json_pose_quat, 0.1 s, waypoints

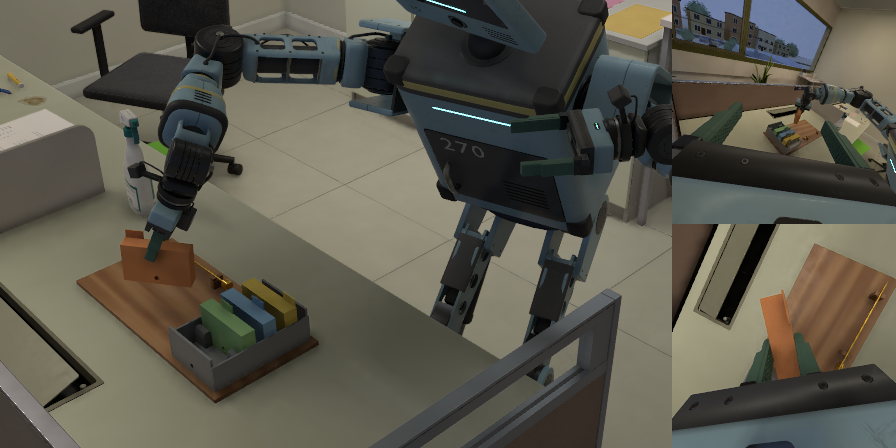R 594 -437 183, 17 -39 -91, -92 -40 0, 29. L 428 208 484, 53 -84 -7, -84 -54 8, 110. Base. Camera 1651 731 1164, -69 -49 -52, -56 83 -4
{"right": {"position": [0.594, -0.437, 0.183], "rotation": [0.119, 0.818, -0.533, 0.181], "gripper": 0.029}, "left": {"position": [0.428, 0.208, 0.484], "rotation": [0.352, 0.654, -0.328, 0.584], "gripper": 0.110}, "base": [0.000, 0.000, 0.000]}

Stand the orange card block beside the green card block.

{"right": {"position": [0.627, -0.342, 0.193], "rotation": [0.161, 0.698, -0.679, 0.164], "gripper": 0.021}, "left": {"position": [0.427, 0.209, 0.484], "rotation": [0.353, 0.654, -0.327, 0.584]}}
